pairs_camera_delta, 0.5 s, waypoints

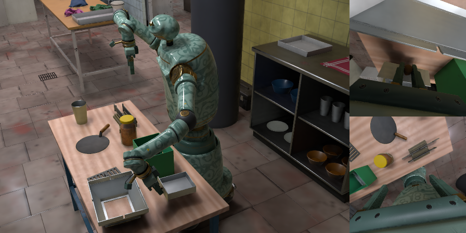R -230 -257 1970, 4 87 49, -21 -48 85, 110. L -66 307 1563, 45 68 58, -38 -45 81, 19. Base. Camera 1111, -4 -87 -49

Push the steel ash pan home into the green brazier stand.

R: position x=+0 y=+0 z=+0 | L: position x=+0 y=+0 z=+0 rotation rx=+0.1 ry=+0.0 rz=-0.2 grip=-19 | base forward=-3 left=-2 turn_left=+2.0
